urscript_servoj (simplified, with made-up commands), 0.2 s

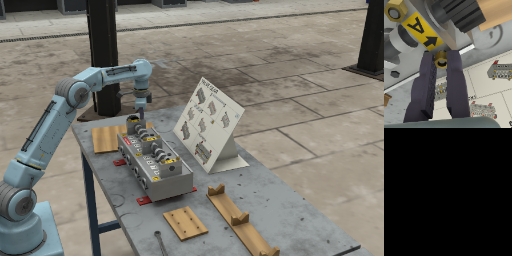R joints -30 40 -7 57 -27 101 15, 608 278 187, -1 0 -100, 38 92 -1, 12. Torso joints 439. Base. Camera 83 -1295 922, 39 81 -43, 90 -43 1
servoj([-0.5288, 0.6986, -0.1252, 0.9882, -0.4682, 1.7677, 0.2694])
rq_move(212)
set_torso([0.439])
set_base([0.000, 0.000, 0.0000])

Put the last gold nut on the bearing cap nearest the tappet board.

servoj([-0.5750, 0.7079, -0.2373, 0.9817, -0.4033, 1.7760, 0.6995])
rq_move(255)
set_base([0.000, 0.000, -0.0002])
